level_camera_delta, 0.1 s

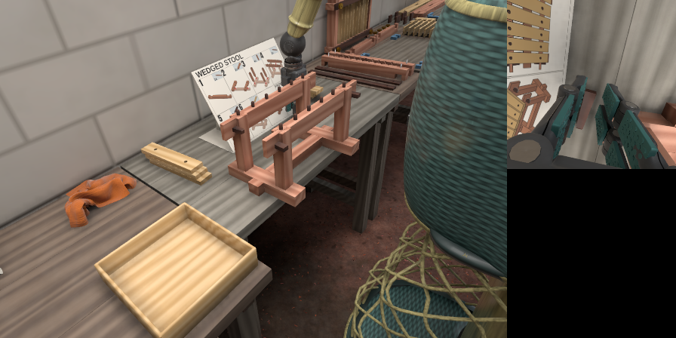R 99 568 1163, 0 100 0, 66 0 -76, 24. Base. Camera 1438, -6 59 81, 100 10 0

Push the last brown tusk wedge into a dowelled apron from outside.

R500504500500500500509 B500500500
